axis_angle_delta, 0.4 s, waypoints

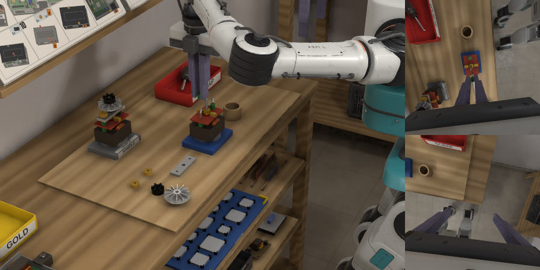R 355 -153 205, 0 0 -100, 0 -100 0, 128. L 487 263 165, 0 0 -100, -100 4 0, 12. Base. Camera -198 1517 955, 40 -74 -54, -89 -46 -3

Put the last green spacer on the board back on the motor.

right position: 0.0 0.0 0.0
left position: 0.0 0.0 -3.1; rotation: -0.01 -1.00 0.09 0.1; gripper: 0.8
base: 0.0 0.0 0.0
